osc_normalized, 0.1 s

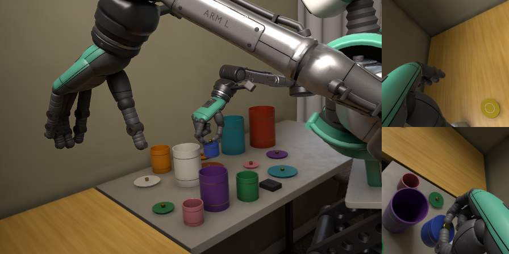R 452 -32 161, 2 2 -100, 51 86 2, 2, tips 18 34 106, 18 57 108, 7 45 63, -10 43 56, -22 42 51. L 356 496 346, -1 0 -100, -100 -1 1, 96, tips 15 12 123, 21 -106 124, 4 -106 125, -13 -107 122, -28 -104 102. Base. Camera 24 850 477, 47 -85 -26, -88 -46 -8

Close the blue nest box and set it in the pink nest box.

[-0.011, 0.137, 0.014, 0.004, 0.003, -0.066, 1.00, 0.000, 0.000, 0.000, 0.000, 0.000, 0.000, 0.000, 0.000, 0.000, 0.000, 0.000, 0.000, 0.000, 0.000, 0.000, 0.000, 0.000, 0.000, 0.000, 0.000, 0.000, -1.00, 0.000, 0.000, 0.000, 0.000, 0.000, 0.000, 0.000, 0.000, 0.000, 0.000, 0.000, 0.000, 0.000, 0.000, 0.000, 0.000, 0.000, 0.000]
